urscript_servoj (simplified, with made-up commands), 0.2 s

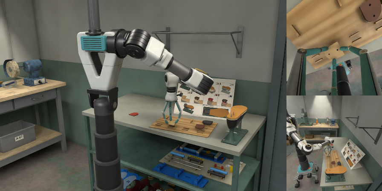R joints 43 42 -59 90 -123 86 11, 488 -182 852, 0 0 -100, -87 -49 0, 48, tips 0 -31 199, 25 15 199, -27 16 199. Torso joints 507. Base. Camera -1046 -797 1501, 85 45 -27, 46 -88 -3
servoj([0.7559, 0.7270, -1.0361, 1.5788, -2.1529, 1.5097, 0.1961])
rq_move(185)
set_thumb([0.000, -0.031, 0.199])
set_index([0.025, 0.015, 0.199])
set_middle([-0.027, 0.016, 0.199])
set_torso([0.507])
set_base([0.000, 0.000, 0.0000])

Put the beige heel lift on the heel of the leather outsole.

servoj([0.7675, 0.7463, -1.0299, 1.6161, -2.1448, 1.5277, 0.2014])
rq_move(207)
set_thumb([0.000, -0.020, 0.197])
set_index([0.010, 0.006, 0.195])
set_middle([-0.013, 0.008, 0.195])
